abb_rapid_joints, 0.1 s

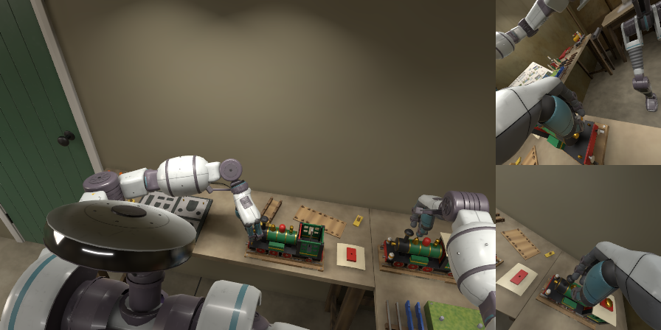R joints 72 101 -42 100 96 -55 3, 601 -683 257, 0 -1 -100, 100 0 0, 16, tips 21 40 153, 34 76 155, 9 76 155. L joints 102 23 -80 98 116 -73 -72, 571 -139 116, -1 -18 -98, 75 65 -13, 5, tips 21 -45 153, 34 -71 154, 9 -70 155. Torso joints 442. Base. Camera -212 -284 1115, 75 15 -64, 21 -98 1
T_ROB_R: MoveAbsJ [71.8,100.8,-42.1,99.8,95.8,-55.1,3.2], vmax, fine, tool0;
T_ROB_R: g_MoveTo 15.8;
T_ROB_R: Set_thumb [21.3,39.8,153.3];
T_ROB_R: Set_index [34.2,76.4,154.9];
T_ROB_R: Set_middle [9.3,75.7,154.9];
T_ROB_L: MoveAbsJ [101.9,23.4,-79.5,98.0,115.8,-73.1,-72.5], vmax, fine, tool0;
T_ROB_L: g_MoveTo 5.0;
T_ROB_L: Set_thumb [21.0,-45.4,153.2];
T_ROB_L: Set_index [33.6,-71.3,154.3];
T_ROB_L: Set_middle [9.2,-70.4,154.6];
Set_torso [442.2];
Set_base [0.0,0.0,0.0];

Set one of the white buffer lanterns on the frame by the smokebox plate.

T_ROB_R: MoveAbsJ [71.8,100.7,-42.2,99.7,95.9,-55.1,3.1], vmax, fine, tool0;
T_ROB_R: g_MoveTo 16.3;
T_ROB_R: Set_thumb [21.4,39.2,153.3];
T_ROB_L: MoveAbsJ [101.2,22.9,-80.1,97.2,115.1,-73.7,-73.7], vmax, fine, tool0;
T_ROB_L: g_MoveTo 0.0;
T_ROB_L: Set_thumb [21.3,-54.5,150.6];
T_ROB_L: Set_index [32.6,-66.6,153.2];
T_ROB_L: Set_middle [8.4,-66.7,152.7];
Set_base [0.0,0.1,0.0];
